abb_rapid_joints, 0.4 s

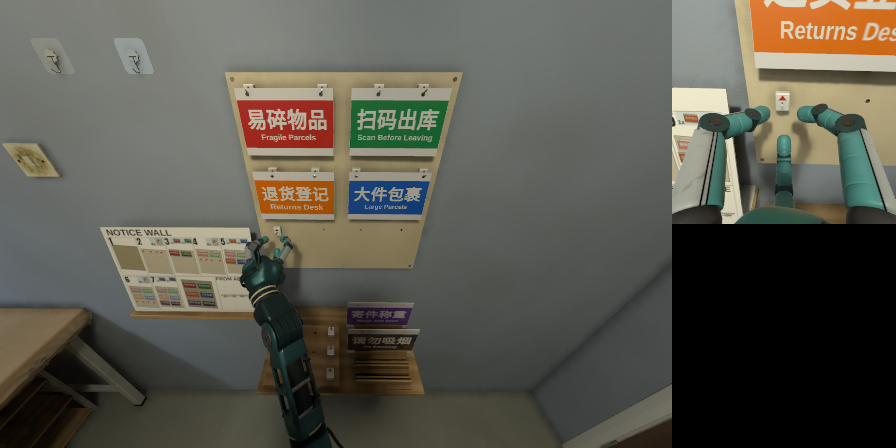R joints -111 23 112 24 -29 95, -98 587 349, 7 100 0, 87 -6 -48, 37, tips 0 -27 152, 23 13 152, -23 13 152. Torso joints 594. Base. Head 86 33. Camera 36 89 734, 6 84 -54, 100 -7 0
MoveAbsJ [-110.5,23.3,112.1,23.8,-28.9,95.4], vmax, fine, tool0;
g_MoveTo 37.4;
Set_thumb [0.0,-27.4,152.2];
Set_index [23.1,13.3,152.0];
Set_middle [-23.3,13.4,152.2];
Set_torso [594.1];
Set_base [0.0,0.0,0.0];
Set_head [86.0,33.0];

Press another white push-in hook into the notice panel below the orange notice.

MoveAbsJ [-108.7,18.0,124.2,18.1,-48.4,111.5], vmax, fine, tool0;
g_MoveTo 37.8;
Set_thumb [0.0,-27.6,152.2];
Set_index [23.8,13.5,151.9];
Set_middle [-23.5,13.7,152.1];
